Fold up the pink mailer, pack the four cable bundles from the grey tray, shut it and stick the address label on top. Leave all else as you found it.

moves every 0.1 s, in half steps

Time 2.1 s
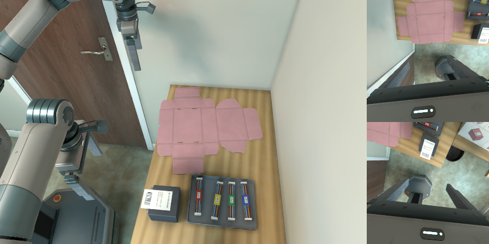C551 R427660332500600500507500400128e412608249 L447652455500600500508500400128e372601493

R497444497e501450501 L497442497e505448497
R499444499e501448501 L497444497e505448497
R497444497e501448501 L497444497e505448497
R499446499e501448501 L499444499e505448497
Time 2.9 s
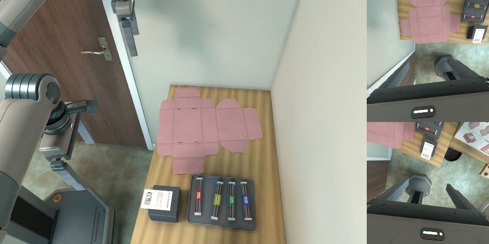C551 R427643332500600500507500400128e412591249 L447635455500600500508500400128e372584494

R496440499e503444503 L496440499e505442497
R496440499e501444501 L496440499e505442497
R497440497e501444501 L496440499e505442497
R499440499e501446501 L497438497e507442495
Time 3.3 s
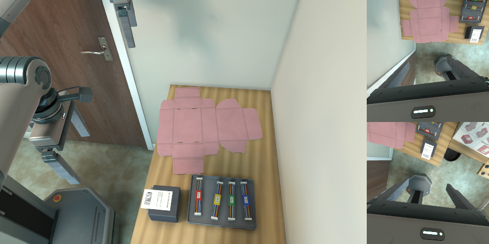C551 R427634332500600500507500400128e412582249 L447626455500600500507500400128e372575494

R499440499e501446501 L499440499e507444495
R499444499e501448501 L499442499e507446495
R497444497e501448501 L499444499e507446495
R497444497e501448501 L497444497e507446495
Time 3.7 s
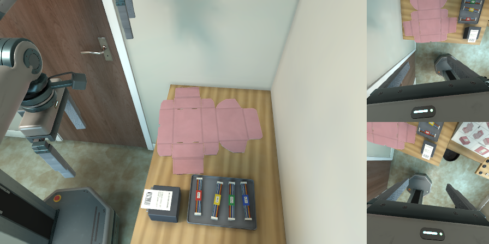C551 R427625332500600500507500400128e412573249 L447617455500600500508500400128e372566494

R497446497e503450500 L497446497e505446497
R497452497e504452501 L497452497e507448498
R497462497e504462501 L497462497e506458500
R497474497e504474501 L497474497e507472498
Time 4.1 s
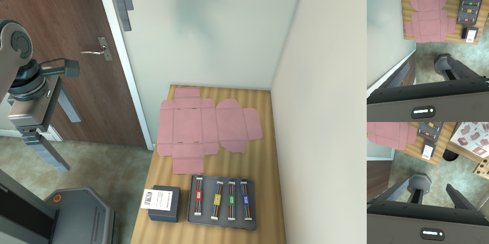C551 R427618332500600500507500400128e412565249 L447610455500600500507500400128e372558494

hold
hold
R499496499
hold
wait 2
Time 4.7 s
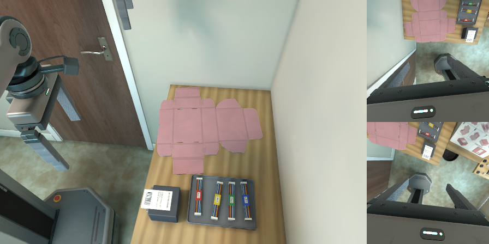C551 R427617332500600500507500400128e412563249 L447610455500600500508500400128e372556494

R496498499
R495500503501502501500
R491504510504502504500
R484510521509506508500
R478514531515508513500
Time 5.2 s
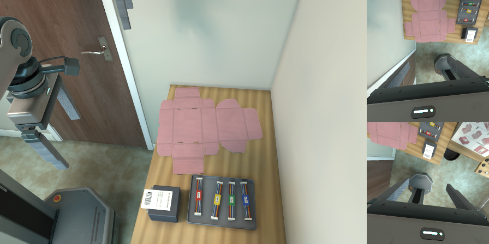C551 R426618333498600502506502400128e412564249 L447610455500600500508500400128e372556494

R471520541519512517500
R465522552524514521500 L497496497
R457524561527518527500
R452522570530522532500
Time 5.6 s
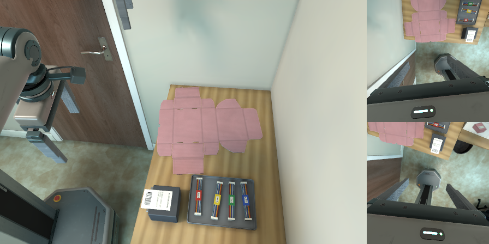C551 R422622341488598513498513401128e414570249 L447609455500600500508500400128e372556494

R447518578534526538500
R443512586535532542500
R439504593537536549500
R438496597538538557500
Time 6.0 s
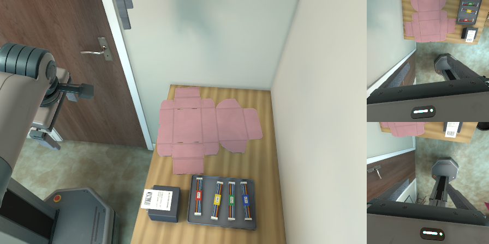C551 R414624354472590533479528406128e416579249 L447609455500600500508500400128e372556494

R441484600539542564500
R448472601538546571500
R458460599537550578500
R472448595536552586500e497614495
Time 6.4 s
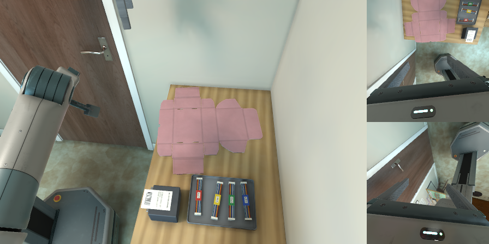C551 R405621370454567558447532421128e417593249 L447609455500600500508500400128e372556494

R487440587534554591500e491622495
R506432580533554599500e487626499
R530430569531556604500e480628498
R553434558530556612500
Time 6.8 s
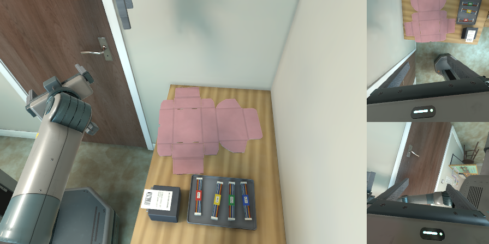C551 R405612383450530581417508445128e416611249 L447609455500600500508500400128e372556494

R576442543527554617500
R597458529526554624500
R614482518522552632500
R628516509521550639500
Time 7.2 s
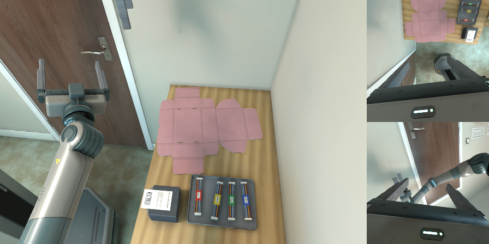C551 R419605390469491595415457469128e411629247 L447609455500600500508500400128e372556494

R637552499520548643500
R644588488518548646500
R653610475520548646500
R665618461525548644500
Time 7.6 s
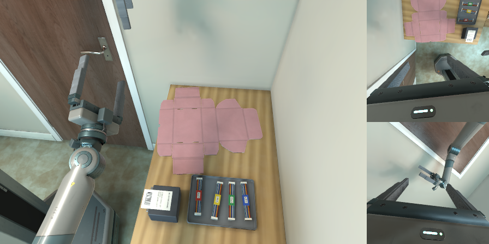C551 R441614389510473596463410478128e401648247 L447609455500600500508500400128e372556494

R674622448531548640500
R672630435534546637500
R654650428535544632500e431602545
R627670423535540630500e426598547
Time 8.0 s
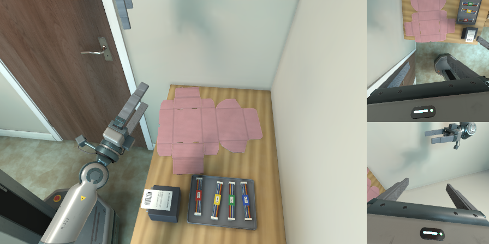C551 R468634380550481584526410464128e391664252 L447609455500600500508500400128e372556494

R593692425533536625500e422596549
R559702430534530621500e422586546
R527704439533526617500e423578544
R502696446532522609500e426570544
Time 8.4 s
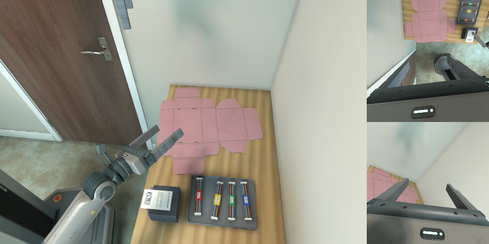C551 R480664370568507573566451443128e379677258 L447609455500600500508500400128e372556494

R486680453530520599500e430562543
R473660458531516589500e435554541
R469636462529514579500e440546538
R463616467530512572500e445540535
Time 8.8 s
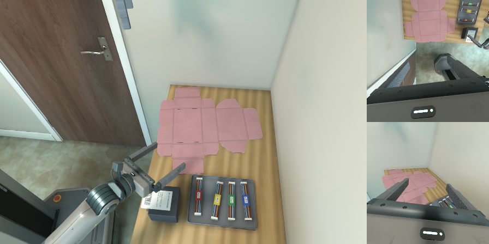C551 R478691363565530570574499432128e368686263 L447609455500600500508500400128e372556494

R460598473528510562500e451534531
R459584477526508555500e456528528
R461570481523506547500e462524525
R464558487521504540500e467518522
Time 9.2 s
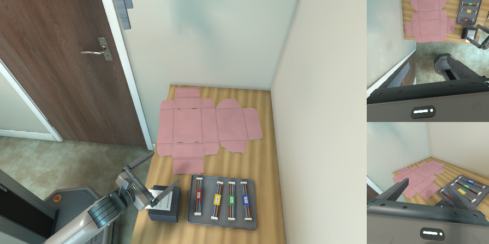C551 R472705359557539572565531431128e360691268 L447609455500600500508500400128e372556494

R467546489518504532500e474514517
R473534492514502523500e480510514
R480522493510502516500
hold
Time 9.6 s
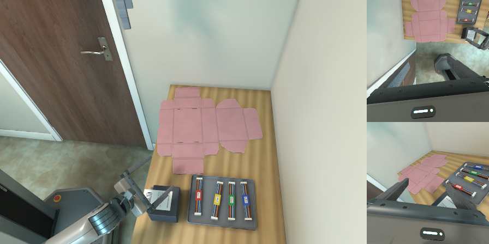C551 R468712358552541575559546434128e356694270 L447609455500600500507500400128e372556494

hold
hold
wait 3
R497498497
R496496496
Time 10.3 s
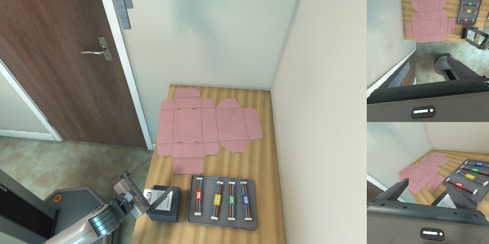C551 R467712358552541575558548434128e356694270 L447609455500600500508500400128e372556494

hold
hold
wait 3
L500500494501502499500
L504502490501504499500
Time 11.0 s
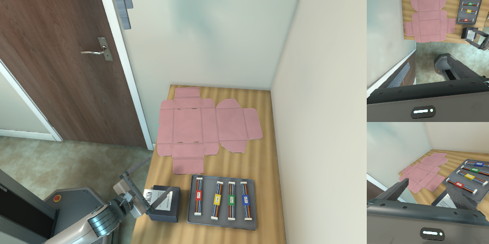C551 R467712357552541575558548434128e355694270 L447609455500600500507500400128e372556494

L507506483501508499500
L511510475501510499500e525516487
L515516468503512497500e532522485
L517520462503516497500e537528482
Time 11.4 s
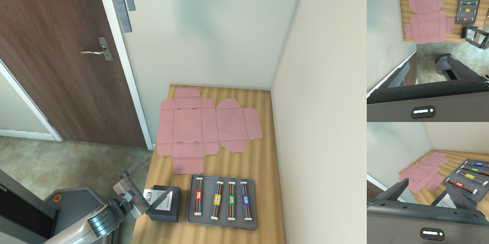C551 R467712357552541575557548434128e355694270 L449611452501600501503500400128e375558493

L521524455503520497500e540528479
L524528449503522497500e545534476
L528532442502524494500e549542474
L529536434502526494500e552548471
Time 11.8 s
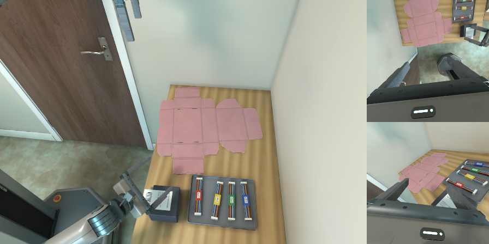C551 R467712357552541575558548434128e355694270 L453615445503600502492502400128e380562490

L531540426501528493500e555556468
L530544420498530493500e557562465
L531548413498532493500e557570462
L530552409497532492500e554574463
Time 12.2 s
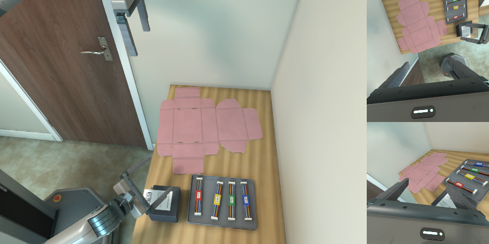C551 R467712357552541575557548434128e355694270 L458622434506600501476503403128e388571485

L529554403495534490500e556584458
L528554399491534489500e555594455
L525556394489534488500e550602456
Re504498501 L523556392487532488500e545608452
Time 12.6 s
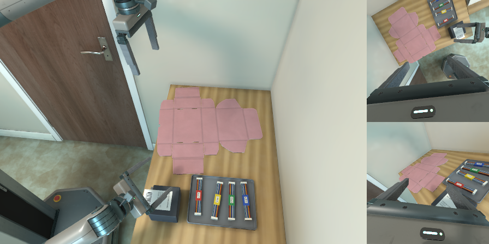C551 R467712357552541575558548434128e355693270 L463631418511599496459501409128e397584479

L520558392485530487500e541614448
L517558393484528488500e534622447
Re504502504 L513556397481526488500e528624447
L511556400479522487500e521630443
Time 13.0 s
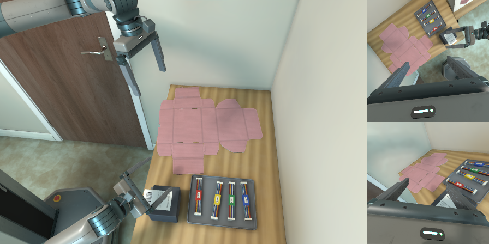C551 R467712357552541575558548434128e355693270 L466640402516598486445497416128e402602471

L510554407477520487500e511634445
L509552414477516487500e502638443
L507552423475512489500e494636444
L506554433475508489500e484638443
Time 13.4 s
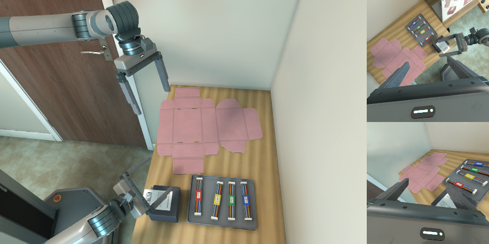C551 R467712357552541575557548434128e355694270 L468649388520594473437491423128e403622463

L505554443474504490500e475636443
L506556454474502490500e468632442
L504558466475498492500e460630443
L502562480477494493500e451626444
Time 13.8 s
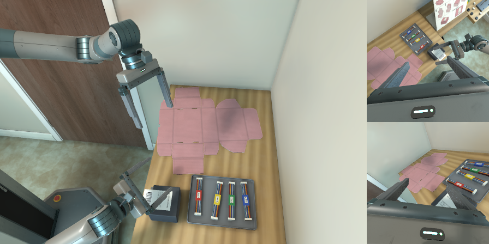C551 R467712357552541575557548434128e355694270 L469657380523588460435483426128e399643455

L499566492478490494500e446622444
L499570501480486496500e440614444
L495572512481484497500e436608446
L491576519484482500500e432600448
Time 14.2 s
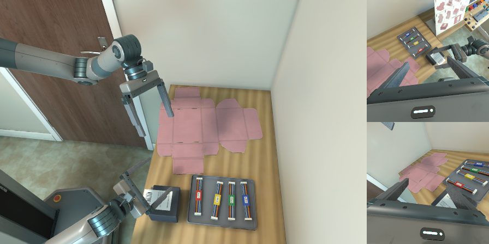C551 R467712357552541575558548434128e355694270 L470668379528583451439476425128e390662446

L487578526485482502500e432592450
L484582534489480504500e430582452
L483582538490480505500e431576455
L478582540492480506500e432568456
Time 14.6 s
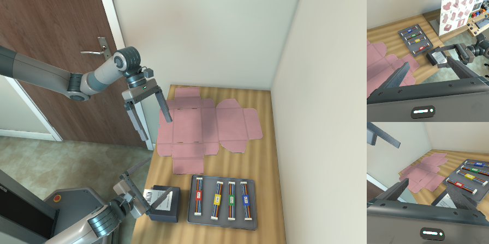C551 R467712357552541575558548434128e355694270 L468680384532579448447470421128e379675439

L474580541492482506500e434560460
L471576541495482506500e437554463
L470572540495482506500e441546467
L470568537498484506500e447540469
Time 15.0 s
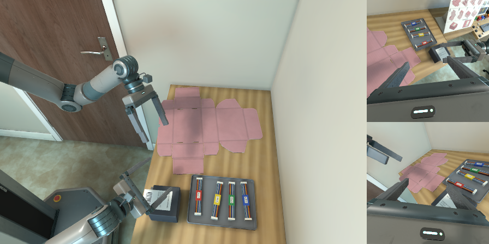C551 R467712357552541575558548434128e355694270 L464693390534578448456465418128e369685433

L472560534498486506500e453532475
L474552530499488507500e462526480
L477542525500490506500e471520482
L480534520500492506500e477514487
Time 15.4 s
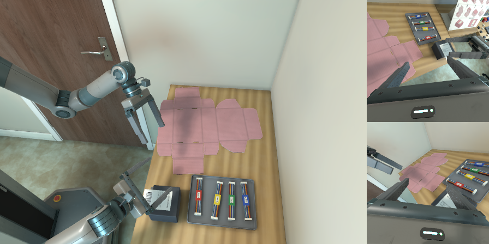C551 R467712357552541575558548434128e355694270 L460702395535579449463462415128e362689429

L485524514e482510490
L489514509
L493506505500498500500
hold
